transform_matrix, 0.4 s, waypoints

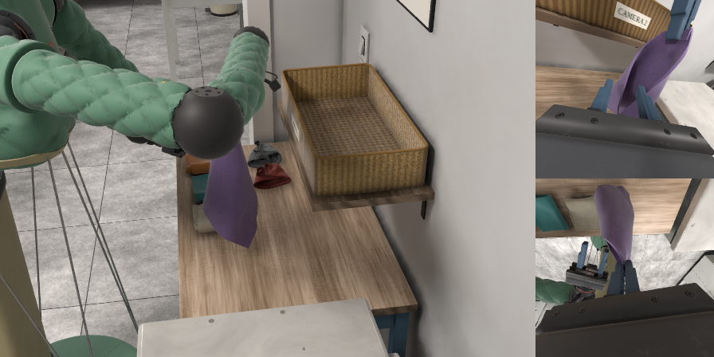R 550 -114 1152, -33 -7 -94, 22 -98 0, 4. L 516 -47 1058, 89 -41 -20, -39 -91 12, 41. Base. Camera 495 -1550 1871, 9 85 -52, 99 -12 -3
right matrix: 0.918 0.220 -0.331 0.550 0.208 -0.976 -0.072 -0.114 -0.339 -0.003 -0.941 1.152; gripper: 0.004
left matrix: 0.228 -0.390 0.892 0.516 0.033 -0.913 -0.408 -0.047 0.973 0.122 -0.196 1.058; gripper: 0.041
base: 0.000 0.000 0.000

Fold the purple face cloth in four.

right matrix: 0.918 0.217 -0.332 0.550 0.205 -0.976 -0.071 -0.114 -0.339 -0.003 -0.941 1.152; gripper: 0.000
left matrix: 0.231 -0.359 0.904 0.543 0.057 -0.923 -0.381 -0.063 0.971 0.139 -0.193 1.059
